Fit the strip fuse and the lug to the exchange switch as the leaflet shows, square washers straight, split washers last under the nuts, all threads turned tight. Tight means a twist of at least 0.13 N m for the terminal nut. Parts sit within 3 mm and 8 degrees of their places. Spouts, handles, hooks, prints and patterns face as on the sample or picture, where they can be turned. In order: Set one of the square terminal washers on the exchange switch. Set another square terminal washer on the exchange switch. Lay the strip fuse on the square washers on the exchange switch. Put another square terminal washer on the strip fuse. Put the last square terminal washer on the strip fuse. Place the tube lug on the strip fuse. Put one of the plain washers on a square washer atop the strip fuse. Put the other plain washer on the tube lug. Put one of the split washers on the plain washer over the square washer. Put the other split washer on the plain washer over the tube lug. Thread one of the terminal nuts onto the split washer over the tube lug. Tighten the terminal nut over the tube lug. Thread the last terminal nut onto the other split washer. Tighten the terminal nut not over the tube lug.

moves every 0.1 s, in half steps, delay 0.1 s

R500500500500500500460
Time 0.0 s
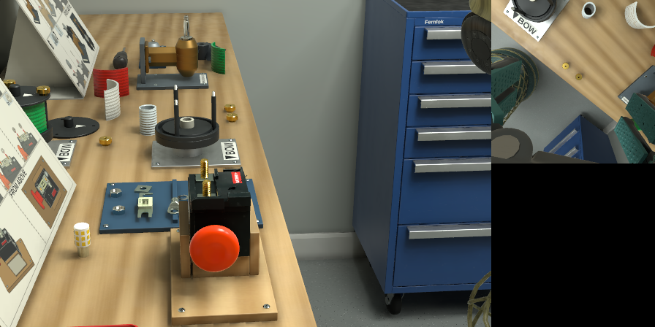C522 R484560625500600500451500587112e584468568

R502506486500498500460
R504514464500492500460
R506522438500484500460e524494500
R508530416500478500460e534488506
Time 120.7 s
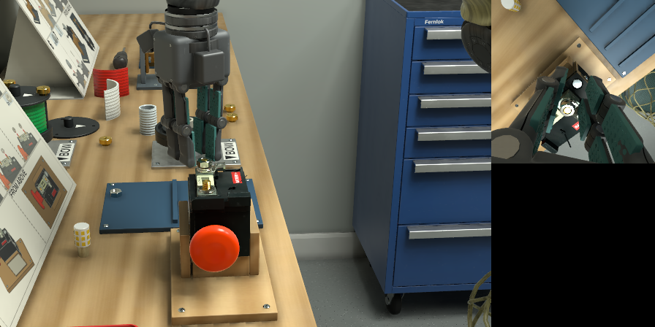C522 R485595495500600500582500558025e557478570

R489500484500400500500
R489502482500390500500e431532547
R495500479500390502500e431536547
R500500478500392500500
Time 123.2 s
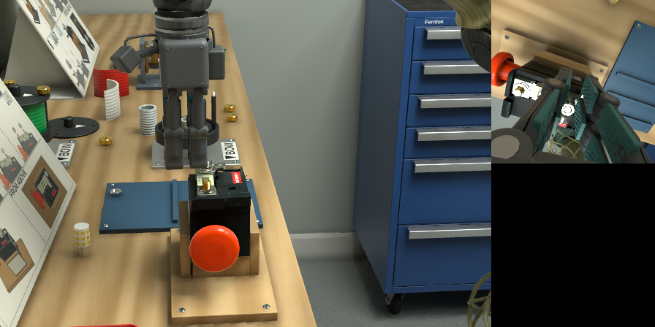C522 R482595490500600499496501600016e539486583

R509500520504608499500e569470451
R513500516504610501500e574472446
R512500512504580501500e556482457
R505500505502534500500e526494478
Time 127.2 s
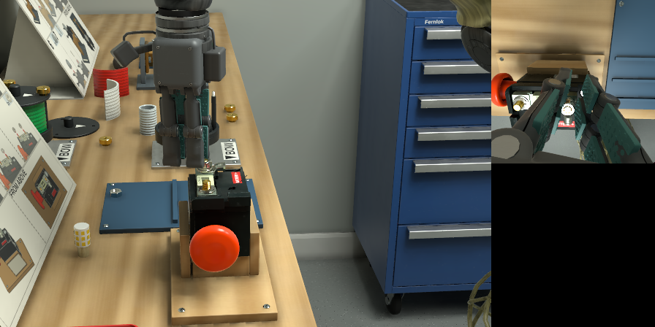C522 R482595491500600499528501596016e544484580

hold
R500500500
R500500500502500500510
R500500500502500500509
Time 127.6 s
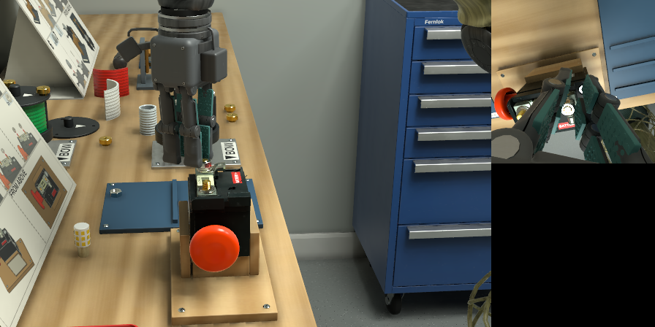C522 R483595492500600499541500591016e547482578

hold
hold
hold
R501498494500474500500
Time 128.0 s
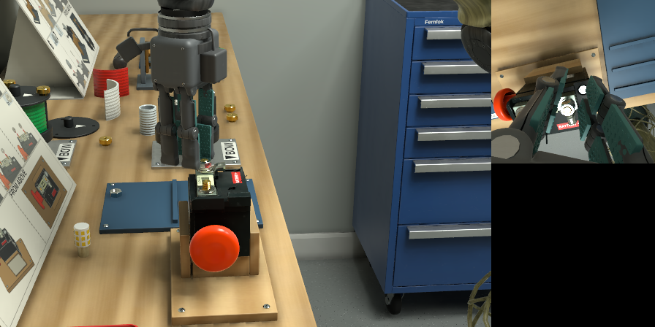C522 R483595492500600500541500591025e547482577

R500498486500438500500
R501500484500416500500
R503500484500408500500e447530538
R509500485500408500500
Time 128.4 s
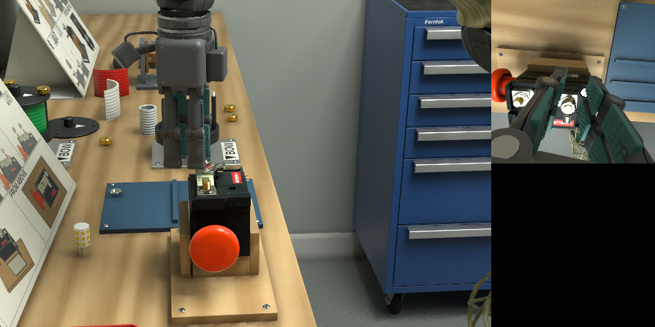C522 R483595490500600500503500600025e541485581

R510500488498410500500
R508500491498434500500
R503498496500470500500
hold
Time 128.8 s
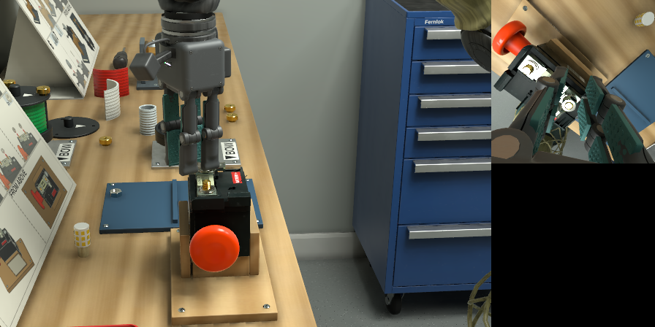C522 R484595487500600500447500585025e532491588

R502500498500500500500
R500500500500500500475
hold
hold
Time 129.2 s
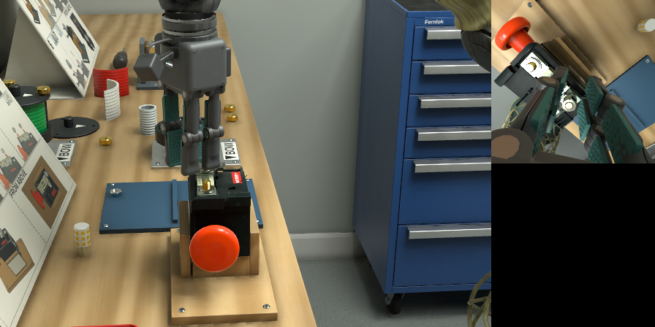C522 R484595487500600500441500581019e532491587

hold
hold
R499500504500524500500e507494497
R497500508500560500500
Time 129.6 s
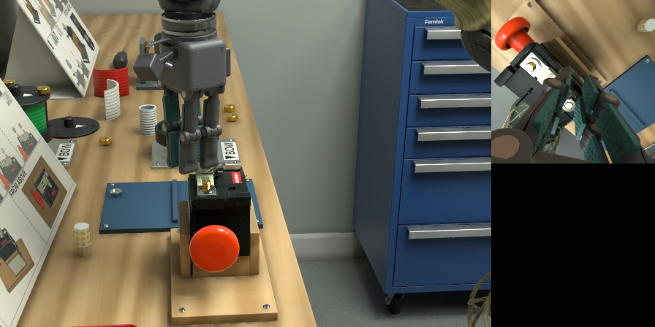C522 R484595487500600500443500582016e532491587

R498500512500584500500
R500500514502590500500e547470472
R500500510502568500500
R499500504502532500500
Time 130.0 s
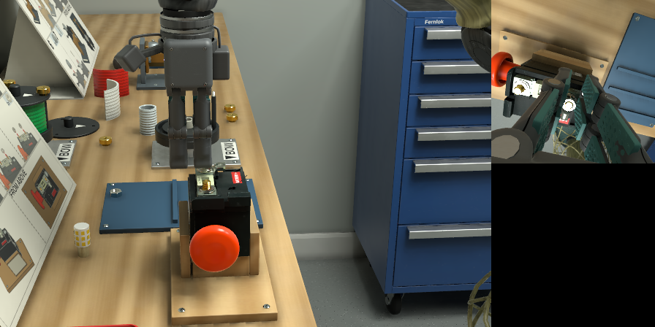C522 R484595490500600500498500600017e539486583

R500500502
hold
R500500500500502500510
hold
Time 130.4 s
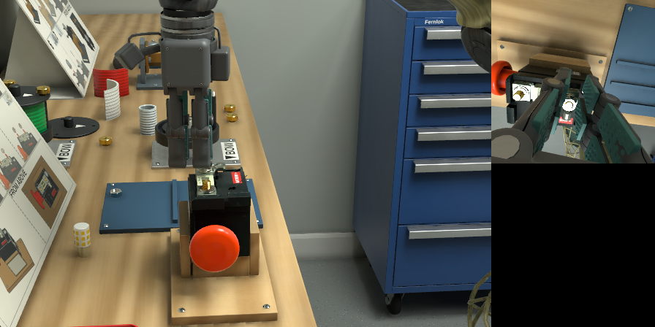C522 R484595490500600500505500600018e541485582

hold
R500500500
hold
R500486502
R497466504500498500500
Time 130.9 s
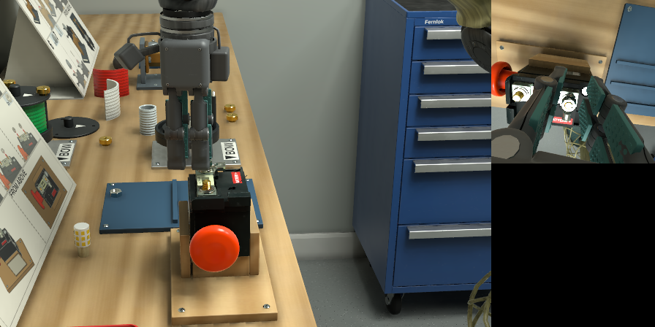C522 R484595490500600500505500600028e541485582

R482464521500482500500
R459480548500462500500
R442510565500444500500
R437536571500432500500e432542578
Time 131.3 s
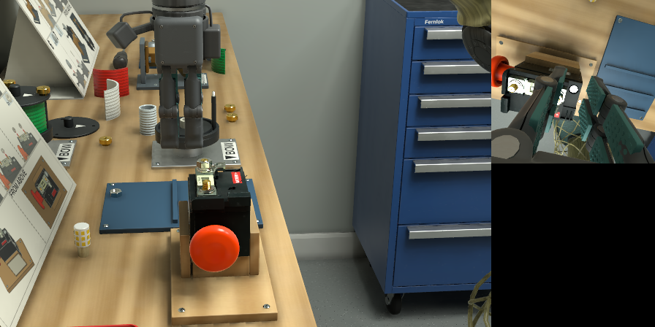C522 R481589493500600500495500600028e539485588

R440552569500422500500e426554579
R442558565500420502500e431558573
R445564564500420502500
R445566564500420500500
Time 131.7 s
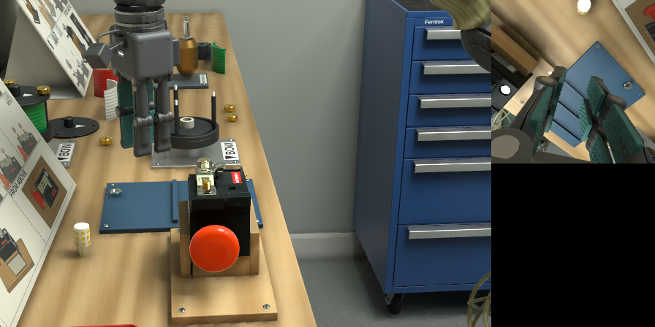C522 R466599510500600500439500579028e524496605

R447562560500428500500
R452558553500440502500
R464548543500456502500e467546539
R474538532500470500500
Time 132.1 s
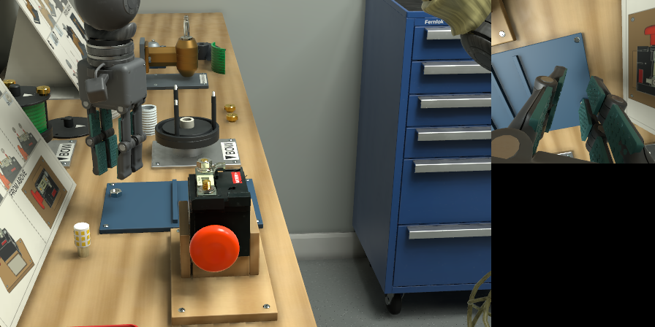C522 R454613523500600500407500536028e513509618

R485522518500484500500
R495506505502494502500
hold
R502498498500500500500
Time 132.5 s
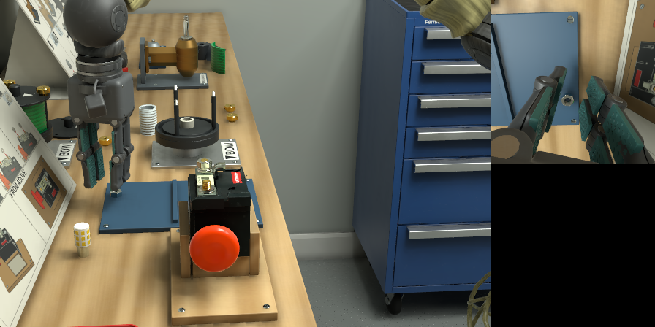C522 R450619528501600500402501522028e509514622

hold
hold
hold
R502496498
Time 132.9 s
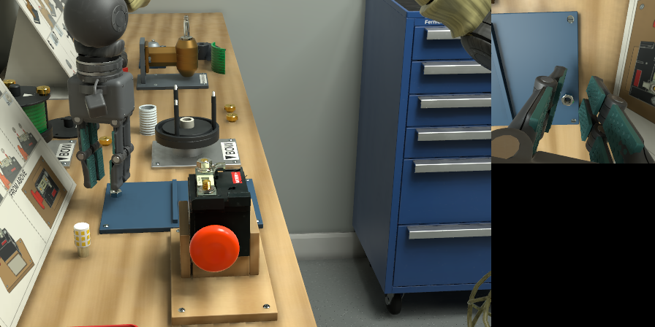C522 R450619528500600500402500522028e509514622

R503496496
hold
hold
R502500502
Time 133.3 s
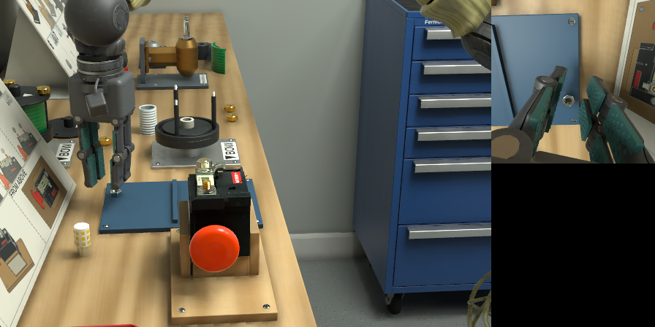C522 R450618528500600500402500522028e509514621

R505506517500498500500
R507514532500494500500
R506526534500494500500
R506534525500494500500
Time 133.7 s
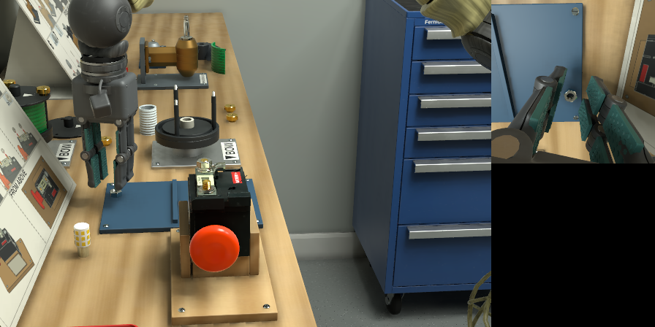C522 R451620531500600500402500520028e510514625

R504532513
R501524504
R502512498
hold
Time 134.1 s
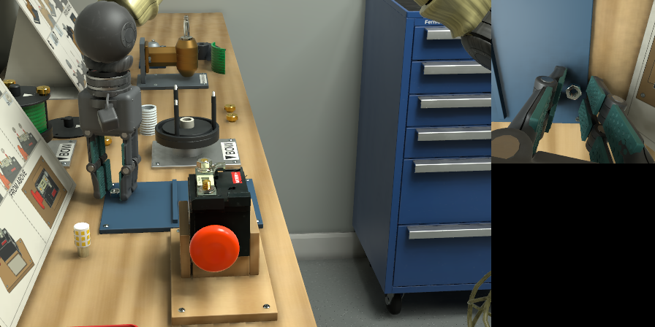C522 R452627535500600500401500517028e509516627

hold
R500502500500500500472
hold
hold
